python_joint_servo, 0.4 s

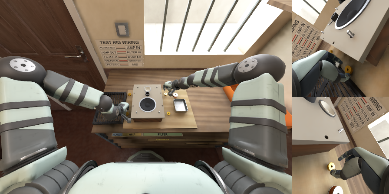R joints 119 19 19 94 0 2 -45, 583 -155 55, 0 0 -100, 86 51 1, 21, tips 13 16 105, 13 63 105, 6 37 55, -9 36 49. L joints 119 26 37 134 37 40 -14, 415 129 49, -1 1 -100, -97 25 1, 22, tips 12 -15 104, 12 -63 105, 5 -37 55, -8 -35 49. Torso joints 754. Base. Head 0 55. Camera 128 0 636, 57 0 -82, 0 -100 0
right.servo_j([2.075, 0.334, 0.324, 1.635, 0.004, 0.037, -0.778])
right.gripper.move(0.021)
right.move_thumb(0.013, 0.016, 0.105)
right.move_index(0.013, 0.063, 0.105)
right.move_middle(0.006, 0.037, 0.055)
right.move_ring(-0.009, 0.036, 0.049)
left.servo_j([2.080, 0.456, 0.646, 2.336, 0.639, 0.704, -0.250])
left.gripper.move(0.022)
left.move_thumb(0.012, -0.015, 0.104)
left.move_index(0.012, -0.063, 0.105)
left.move_middle(0.005, -0.037, 0.055)
left.move_ring(-0.008, -0.035, 0.049)
torso.move(0.754)
base.move(0.000, 0.000, 0.000)
head.move(0.002, 0.960)

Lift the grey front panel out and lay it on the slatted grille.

right.servo_j([2.312, 0.411, 0.367, 1.842, 0.126, 0.035, -0.625])
right.gripper.move(0.048)
right.move_thumb(0.013, -0.003, 0.105)
right.move_index(0.013, 0.082, 0.105)
right.move_middle(0.006, 0.037, 0.061)
right.move_ring(-0.008, 0.034, 0.054)
left.servo_j([2.284, 0.504, 0.698, 2.395, 0.703, 0.524, -0.148])
left.gripper.move(0.047)
left.move_thumb(0.012, 0.003, 0.104)
left.move_index(0.012, -0.081, 0.105)
left.move_middle(0.005, -0.036, 0.062)
left.move_ring(-0.008, -0.034, 0.054)
